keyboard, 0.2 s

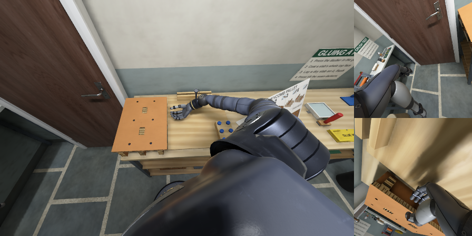R -32 631 496, -100 -1 -9, -1 100 1, 34, tips 14 22 125, 21 71 125, 3 71 125, -13 72 121, -27 74 109. L -534 467 -66, 0 100 0, 61 0 -79, 96, tips 15 12 123, 21 -106 124, 4 -106 125, -13 -107 122, -28 -104 102. Base. Head -38 55. Camera 724, 0 82 57, 100 0 0

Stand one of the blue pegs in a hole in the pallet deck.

R> d7 r22 w1 l6 x1
